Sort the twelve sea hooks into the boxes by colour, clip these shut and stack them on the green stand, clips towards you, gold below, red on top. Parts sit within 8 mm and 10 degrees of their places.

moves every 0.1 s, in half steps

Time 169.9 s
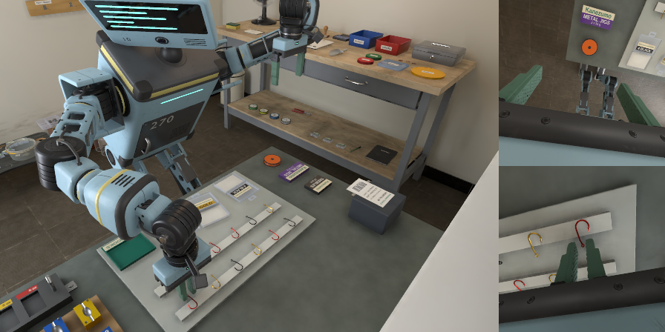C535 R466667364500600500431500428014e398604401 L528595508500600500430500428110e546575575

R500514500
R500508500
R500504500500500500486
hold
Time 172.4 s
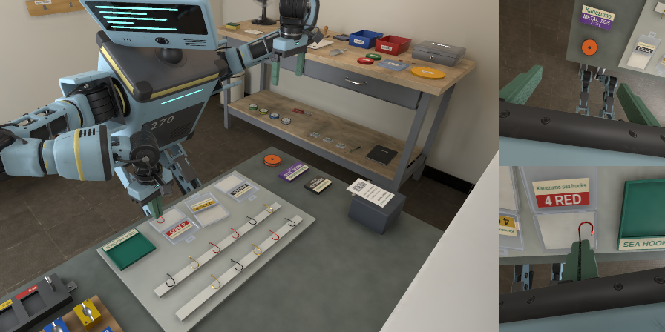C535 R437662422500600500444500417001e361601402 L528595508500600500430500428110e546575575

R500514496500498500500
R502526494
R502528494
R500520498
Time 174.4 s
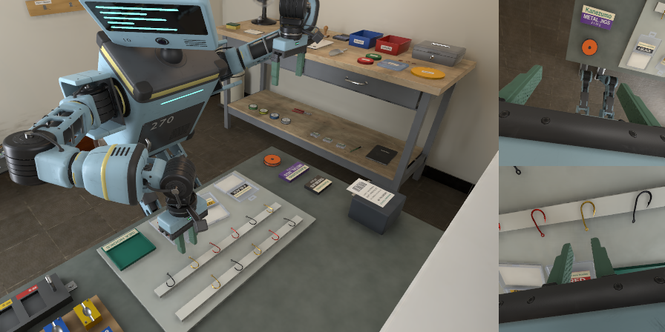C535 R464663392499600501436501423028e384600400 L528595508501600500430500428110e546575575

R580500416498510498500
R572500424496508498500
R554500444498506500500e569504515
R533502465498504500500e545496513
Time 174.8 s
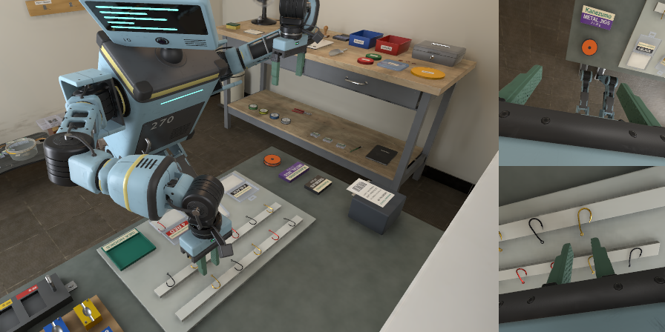C535 R478663379499600501431500427028e403602402 L528595508501600500430500428110e546575575

R515500481e521496506
Re502500502
R500500498
hold
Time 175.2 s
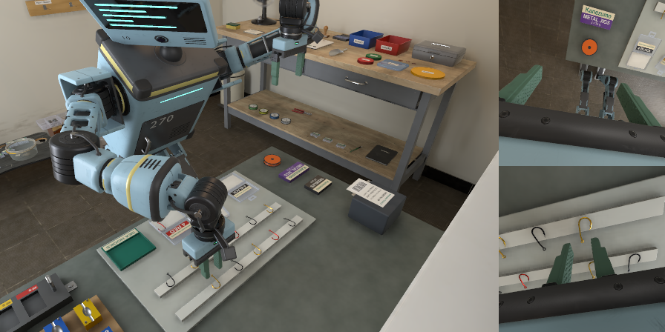C535 R479663377500600500431500427028e405601403 L528595508500600500430500428110e546574576

R500504500500500500486
R500514500
R502524500
R502524500
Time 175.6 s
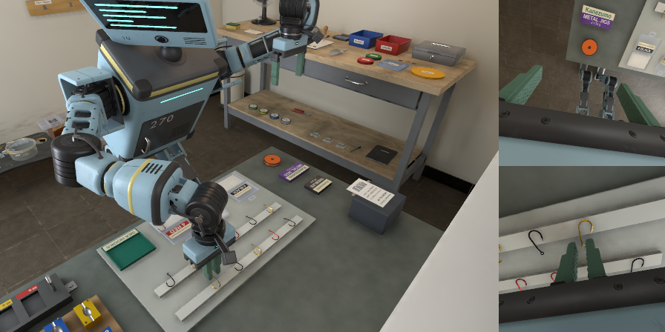C535 R479666377500600500431500427014e406603403 L528595508500600500430500428110e546574576

R502518500
R500512500
R500506502500500500486
hold
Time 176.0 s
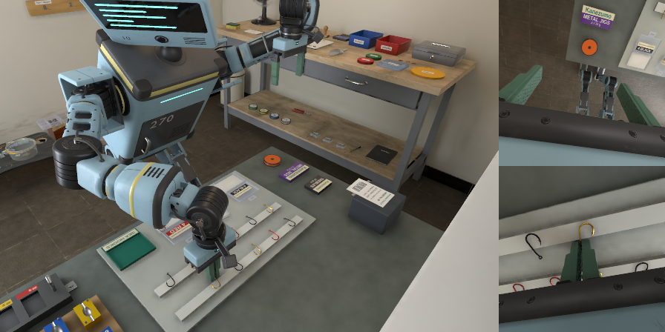C535 R479668377500600500431500427002e406605403 L528595508500600500430500428110e546574576

hold
hold
R500496500
R500484500
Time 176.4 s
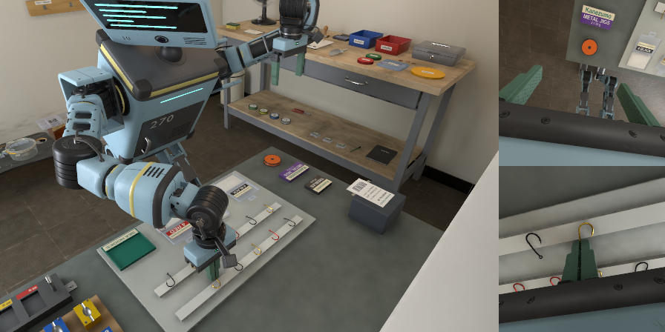C535 R479668377500600500431500427001e406604403 L528595508500600500430500428110e546574576

R500470502500494500500
R499474514500474500500
R500484530500452500500
R500492546500426500500e484488497
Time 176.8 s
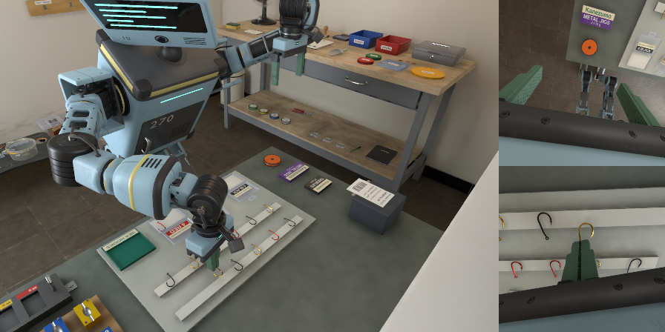C535 R479663382500600500452500412001e404603402 L528595508500600500430500428110e546574576

R502496556500406500500
R501500562500398500500
R501502562500396500500e490502497
R501500562500394500500e494496498 Le500504502
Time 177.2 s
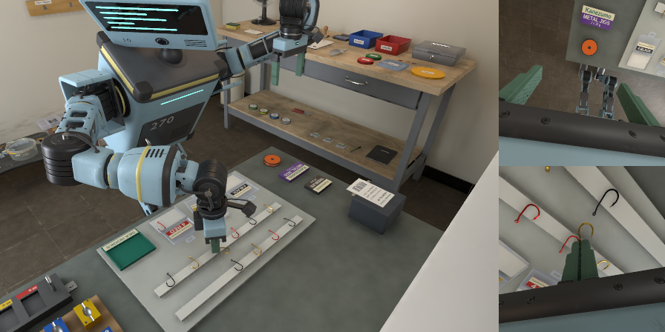C535 R479663395500600500527500404001e402602402 L528595508500600500430500428110e546575575

R501498564500394500500e498498500
R503496564500394498500e498498500
R501506564500396500500e506500502
R503500562500396500500
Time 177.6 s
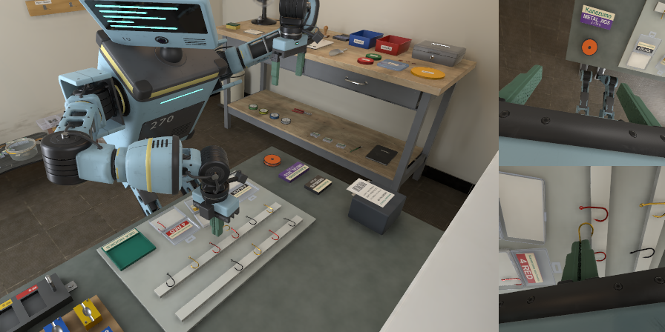C535 R480663409500600500588500452001e402601402 L528595508501600500430500428110e546575575

R501500562500396500500
R499502562500394500500
R501500562500394500500e512498503
R503500560500400500500e516492505
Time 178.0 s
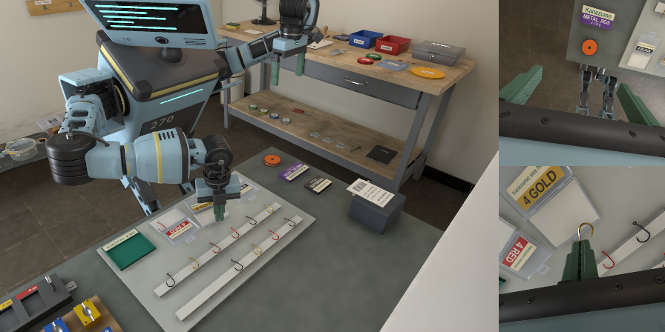C535 R480663422500600500596500530001e404602402 L528595508500600500430500428110e546575575

R502498556500410500500
R501498542500432500500
R500500524502456500500
R499500512502478500500
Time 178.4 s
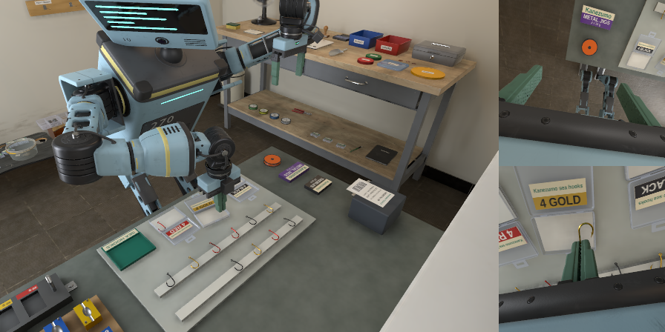C535 R480663430500600500573500569001e407602403 L528595508500600500430500428110e546575575

hold
hold
hold
R502514498500500500500
R502526498500498500500
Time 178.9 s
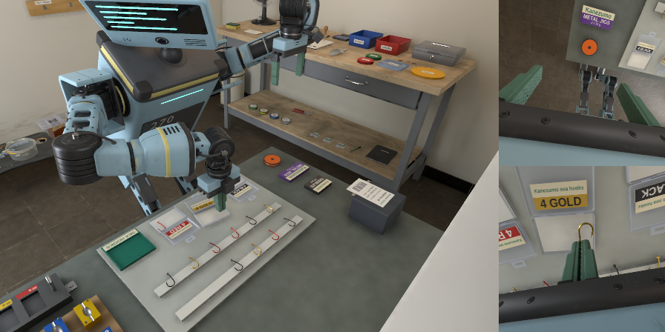C535 R480664430500600500572500569001e407603403 L528595508500600500430500428110e546575575

R502528500
R502520498
R500510500
R498504500500500500510
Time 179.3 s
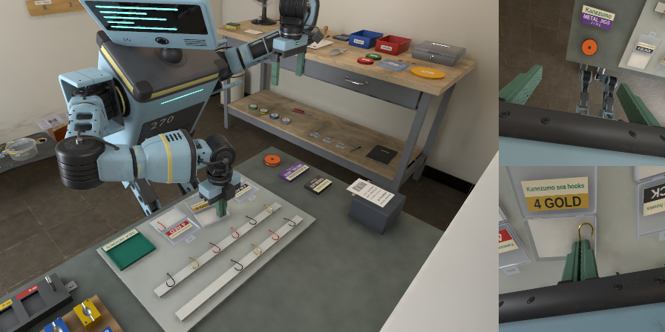C535 R480668430500600500571500570001e408605403 L528595508500600500430500428110e546575575

R500500500500500500508
R500500500
hold
R500498500
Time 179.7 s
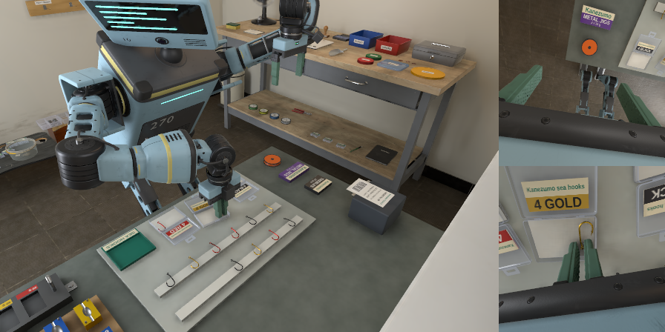C535 R480668430500600500571500570009e408605403 L528595508500600500430500428110e546575575

R500486500
R504474500e502480502
R522474496500498500500
R542480493
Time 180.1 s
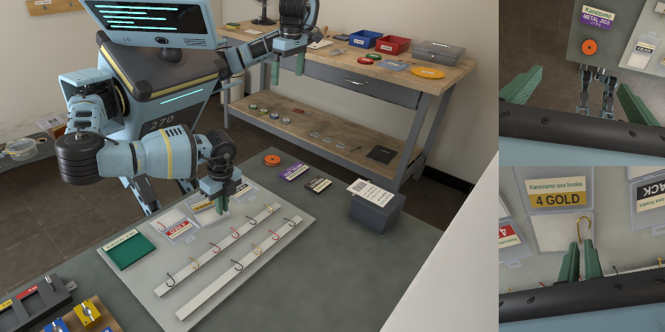C535 R482664430500600500571500570009e409602404 L528595508501600500430500428110e546575575

R565490491500496500500
R577498488498496500519
R565500491
R542500495500498498500
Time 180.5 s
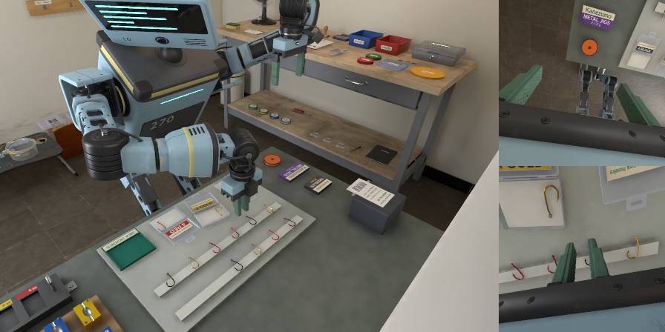C535 R496663428499600500569501572026e421603409 L528595508500600500430500428110e546575575

R520500496
hold
hold
hold
hold
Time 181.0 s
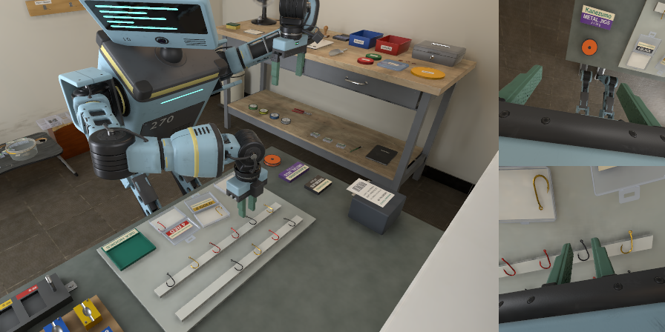C535 R499663428500600500569500572028e423603410 L528595508500600500430500428110e546575575

hold
R500512500500500500486
R502524500
R502526500e504506502
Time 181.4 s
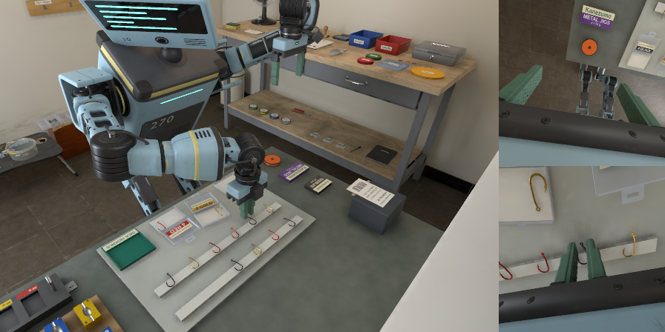C535 R499666428500600500569500572014e423605410 L528595508500600500430500428110e546575575

R500520500
hold
R500504502500500500486
hold
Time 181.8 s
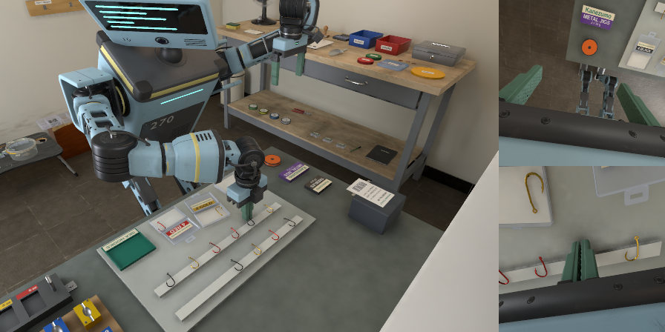C535 R499668428500600500569500572001e423605410 L528595508500600500430500428110e546575575

hold
hold
R500498500
R498484502
R495470508500498500500
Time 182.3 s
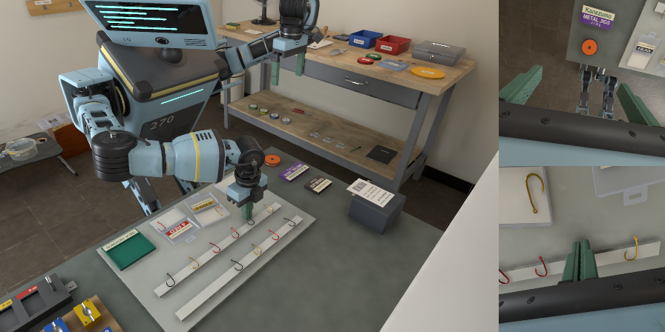C535 R499667428500600500569500572001e423604410 L528595508500600500430500428110e546575575

R482472531500496500500
R466484557500492500500
R451494586500488500500e485488493
R438498607500486502500e492488497
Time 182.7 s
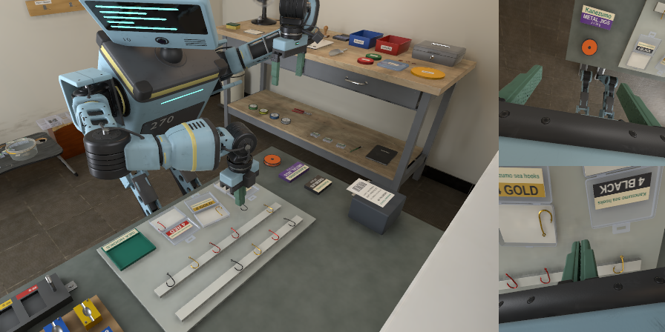C535 R492663440501600500564500576001e421602409 L528595508500600500430500428110e546575575

R435500613500486502500e502492502
R438500607500486502500e510496505
R454502582502490502500e513494507
R472500552502494500500e511494507
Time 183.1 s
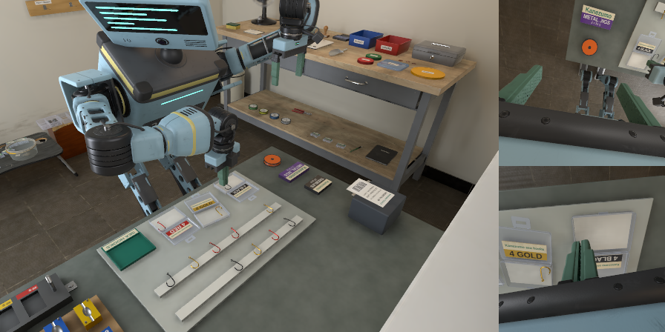C535 R480663462500600499557500582001e422600410 L528595508500600500430500428110e546575575

R486500525e506502504
Re502506500
R500500500500500502500
R502496500
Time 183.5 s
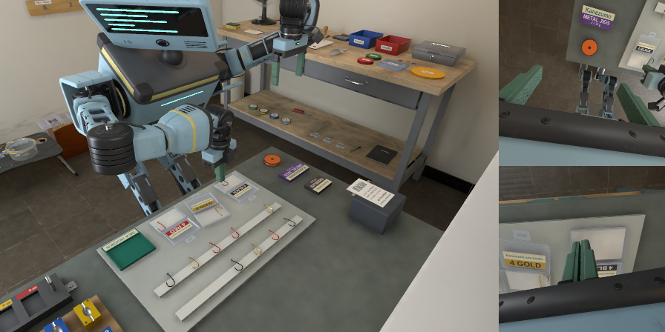C535 R478663465500600500556500583001e423600410 L528595508500600500430500428110e546576575

R500502500
R502512500500498500500
R504524500
R504524502
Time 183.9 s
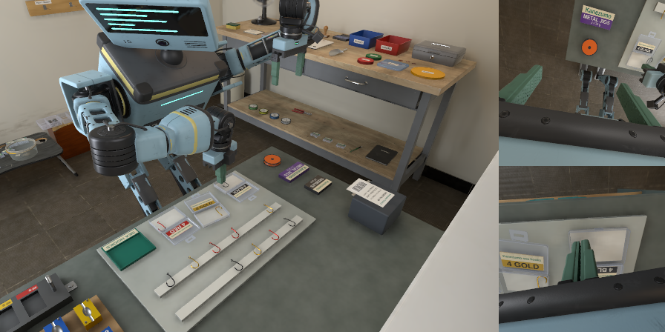C535 R478665465500600500555500583001e423602410 L528595508500600500430500428110e546575575

R502518500
R500510500
R500506500500500500510
R500502500500498500508
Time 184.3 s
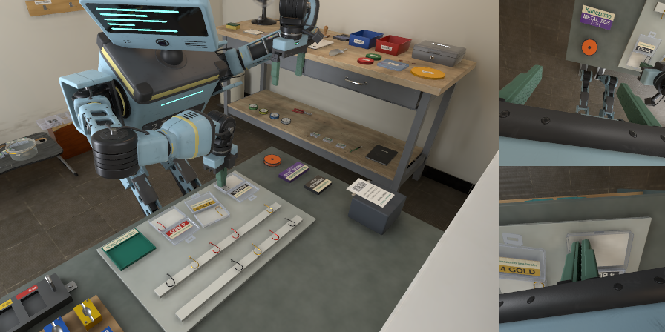C535 R479668465500600500555500583010e424603410 L528595508500600500430500428110e546575575

hold
hold
R500496500
R500484498
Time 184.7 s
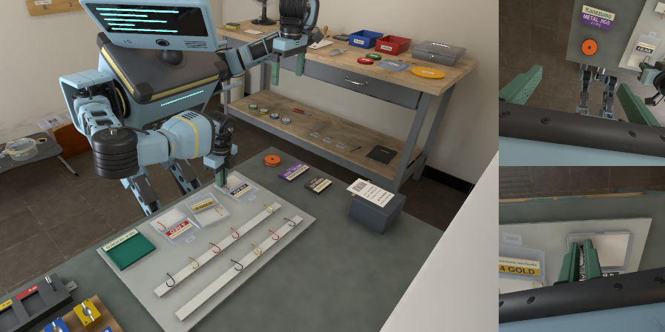C535 R479668465500600500555500584008e424603410 L528595508500600500430500428110e546575575

R504474496500502500500
R514476479
R531482457500504500520
R549490434500508500500e496496498
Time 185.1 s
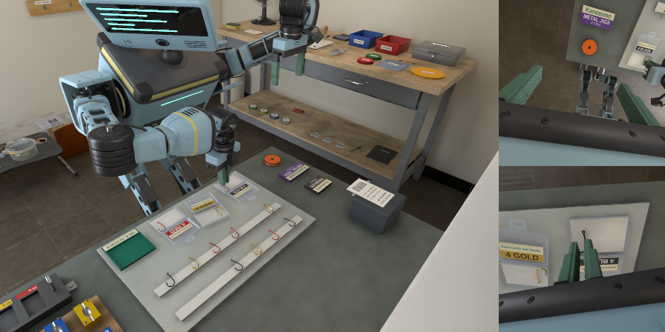C535 R482663460500600500556500583014e423601410 L528595508500600500430500428110e546575575

R564498415500510500500
R571500402500510500500
R572502400500510498500e517506509
R572500400498510498500e523500514
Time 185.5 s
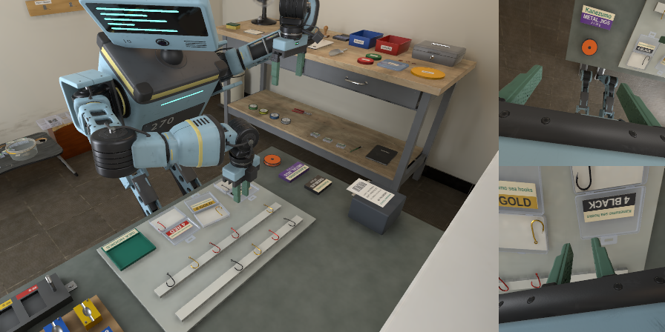C535 R496663440499600500562500578028e424602411 L528595508501600500430500428110e546575575

R573500402498508498500e536508521
R569500404498508498500e542510527
R563500413498508498500e547510532
R547500436498506498500e538508529
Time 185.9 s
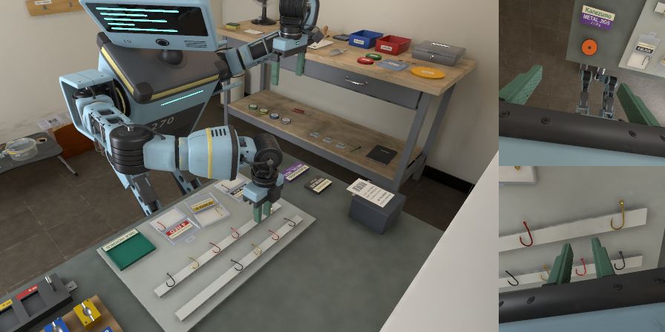C535 R511662420500600500567500574028e433604416 L528595508501600500430500428110e546575575

R531500459498504500500e532506526
R515500481e517502515
hold
hold
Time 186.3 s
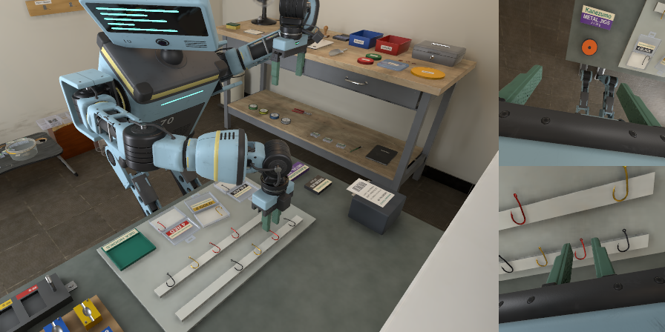C535 R515662415499600500568501573028e438605420 L528595508501600500430500428110e546575575

hold
R500514500500502498486
R500526502
R498528502
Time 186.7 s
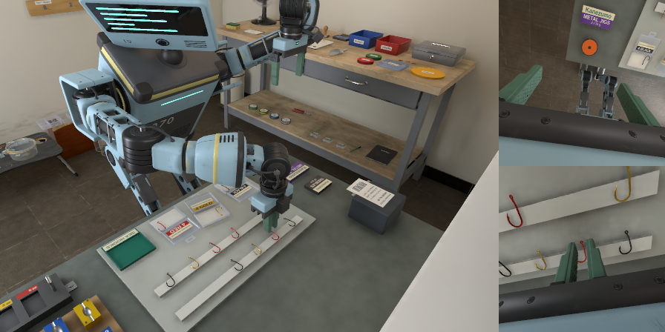C535 R515665415500600500569500572014e437606419 L528595508500600500430500428110e546575575

R500520502
R500510500
R500504500500500500486
hold
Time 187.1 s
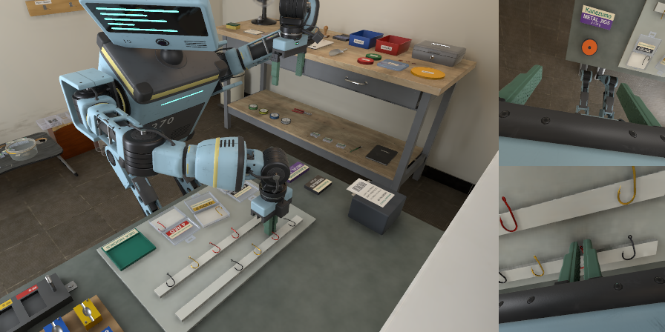C535 R515668415500600500569500572002e437608419 L528595508500600500430500428110e546575575

hold
hold
R500498500
R500486500
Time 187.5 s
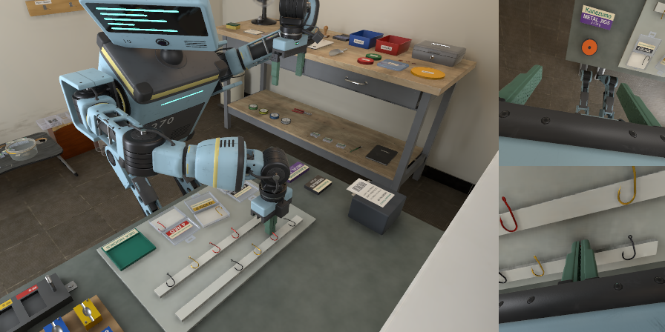C535 R515668415500600500569500572001e437608419 L528595508500600500430500428110e546575575

R494472502
R474474504500498500500
R450482506500496500500
R421490510502494500500e424484448
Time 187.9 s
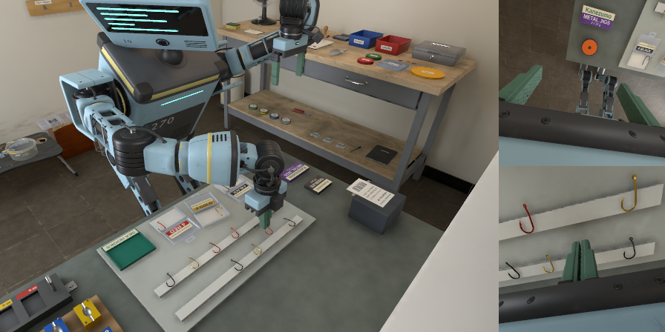C535 R509663416500600499568500573001e431605415 L528595508500600500430500428110e546575575

R399498514502492500500e403484443
R383500517500492502500e396488448
R379500520502492502500e392496456
R379500518502492502500e389496465
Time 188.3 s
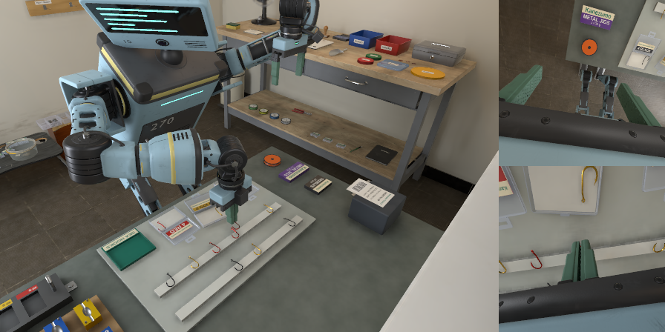C535 R485663419501600499564500577001e409603404 L528595508500600500430500428110e546575575

R379502516502492502500e388498473
R377500518502492502500e386500481
R377500518500492502500e385502489
R385500517500492502500e389504497
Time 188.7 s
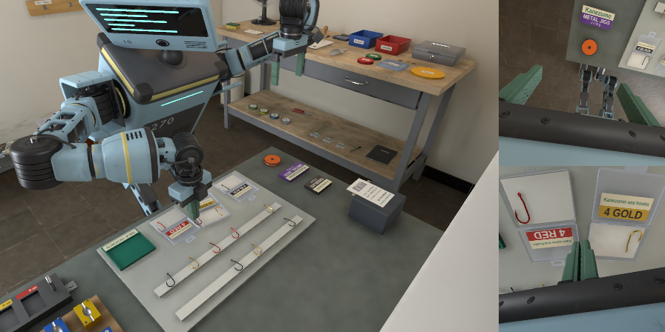C535 R459663422501600499559500581001e384602399 L528595508500600500430500428110e546575575

R393502516502492502500e396506504
R421502512502494502500
R448500508500496502500
R476500502
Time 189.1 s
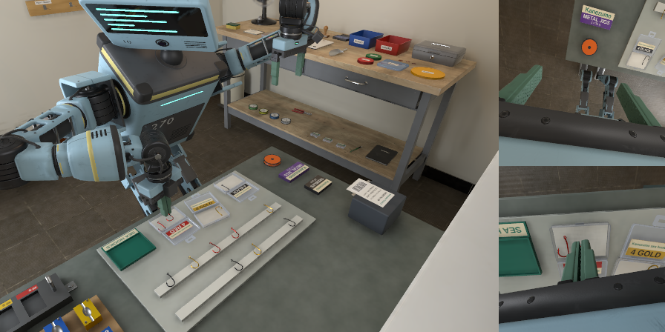C535 R441663425501600500555500583001e367604401 L528595508500600500430500428110e546576575

R492500501
hold
hold
R500512498
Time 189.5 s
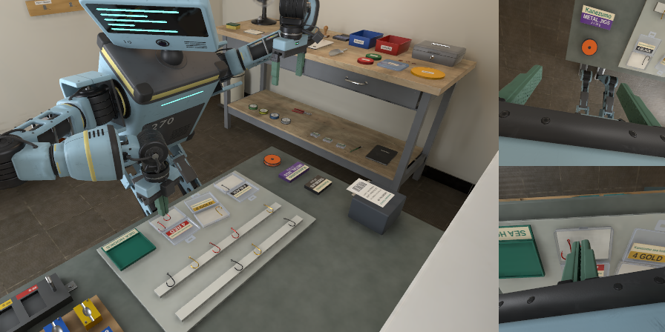C535 R440663425500600500555500584001e366604401 L528595508500600500430500428110e546576575

R498524498
R498524498
R500518500
R500510500
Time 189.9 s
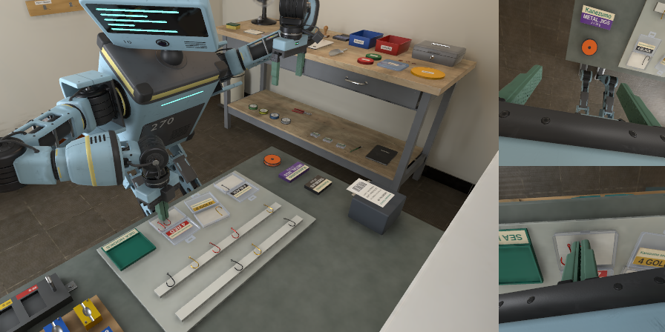C535 R440667424500600500555500584001e366606401 L528595508500600500430500428110e546576575

R500504500502500500510
R500500500500500500508
hold
hold
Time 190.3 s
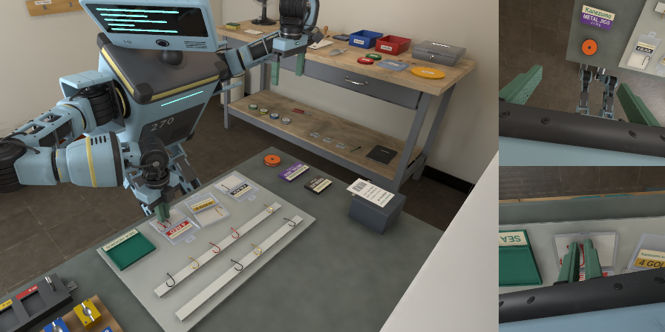C535 R440668424500600500555500583009e366606401 L528595508500600500430500428110e546576575

R500498500
R500486500
R502474494
R508476475500504498500
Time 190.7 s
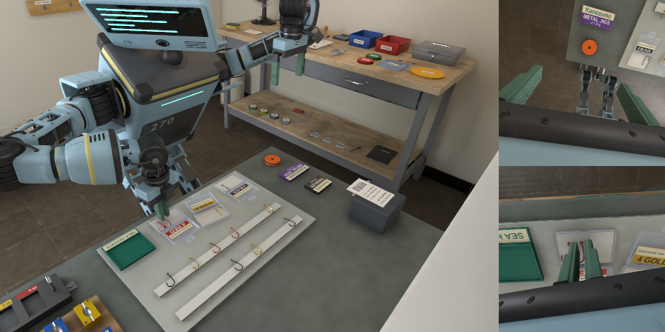C535 R440665424500600500555500584009e366605401 L528595508500600500430500428110e546576575

R514484451500506500519
R522492420500508500500e506492500
R528498397500510500500e514492499
R529502385500512500500
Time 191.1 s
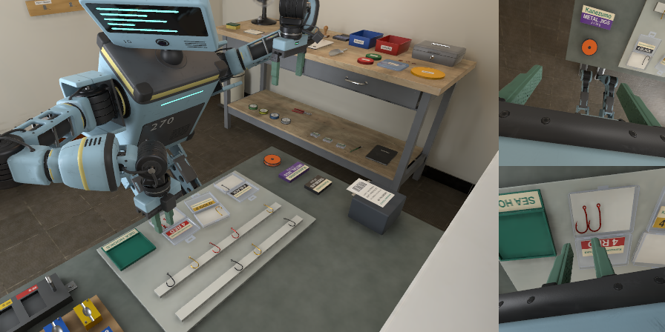C535 R445662408500600500560500580028e367604401 L528595508501600500430500428110e546575575

R529502383500514500500
R529502389498512500500
R528500395498510498500
R520502422498508498500
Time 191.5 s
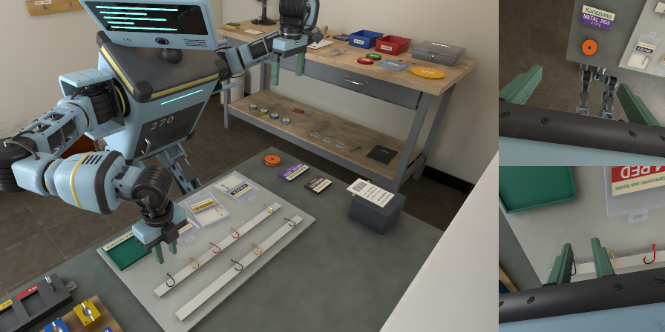C535 R451663384500600501567499574028e374605400 L528595508501600500430500428110e546575575

R512502453498506500500e522494498
R506500479
hold
hold
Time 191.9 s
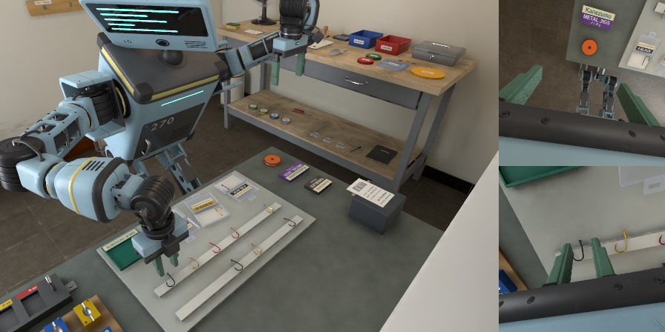C535 R453663378500600500569500572028e377604399 L528595508500600500430500428110e546575575

hold
hold
hold
R500512498500500500486
R500524496
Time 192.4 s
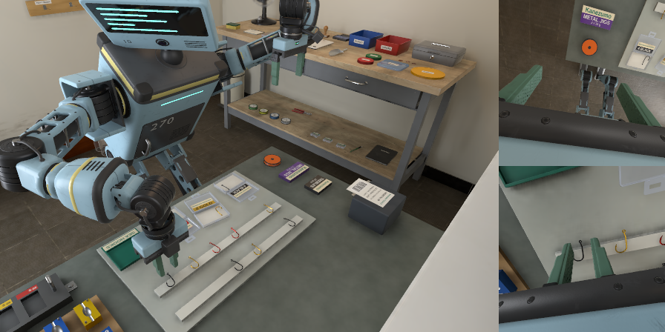C535 R452664378500600500569500572019e377604399 L528595508500600500430500428110e546575575

R500526498
R500518500
R500510500
R500504500500500500486
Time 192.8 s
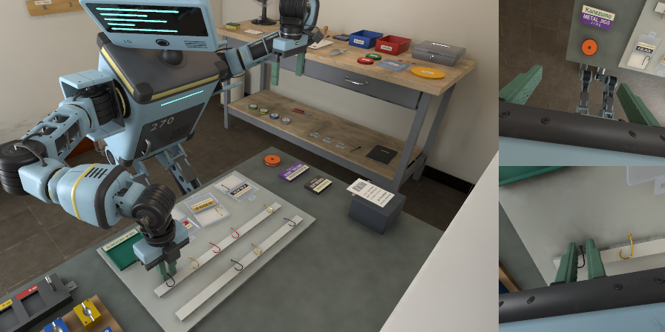C535 R452668378500600500569500572014e378606399 L528595508500600500430500428110e546575575

hold
hold
hold
R500498500
R500484502
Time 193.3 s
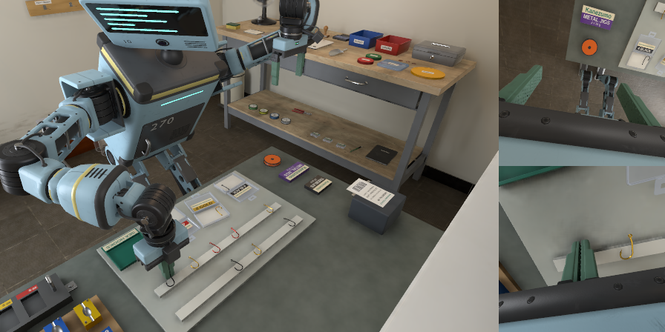C535 R452668378500600500569500573001e378606399 L528595508500600500430500428110e546575575

R503472508
R508474529500498500500
R518482557500496500500
R529490586500496500500e512492499
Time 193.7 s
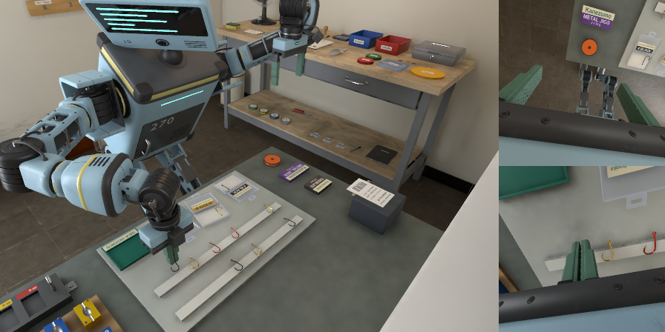C535 R455663386500600500568500574001e378605399 L528595508501600500430500428110e546575575

R537498609500494500500e524490500 Le500500500
R540500621500492500500e534492499
R540498621502494500500e546492502
R538504625502494502500e560496503
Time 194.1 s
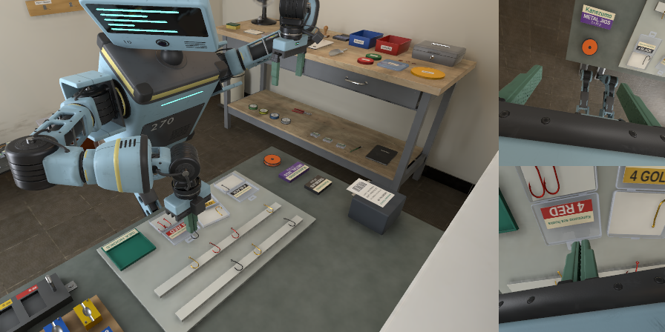C535 R464662413500600500564500577001e385603399 L528594508501600500430500428110e546576575

R542498621502492500500e569494507
R538504621502492502500e575496510
R542496621500494500500
R540498621500494500500
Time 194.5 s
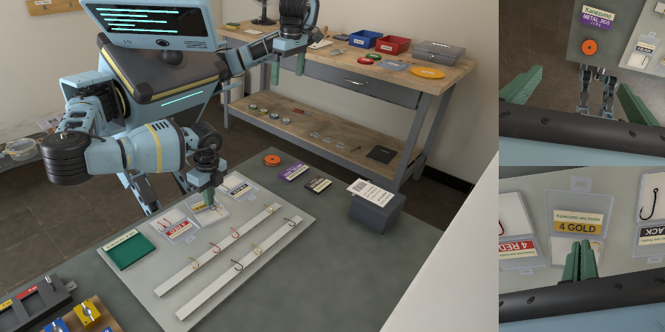C535 R473662440500600499560501580001e402601402 L528595508501600500430500428110e546575575

R540500621502494500500
R539500615502494500500e591492537
R535500608500494500500
R526500580500494500500
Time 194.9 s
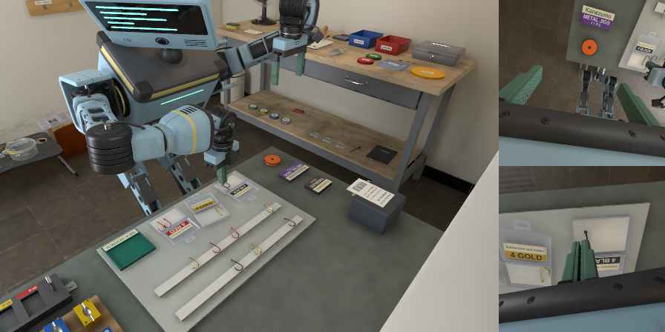C535 R480663464500600499556501583001e422600410 L528595508501600500430500428110e546575575

R516502551
R508500521
R502500506
hold
hold
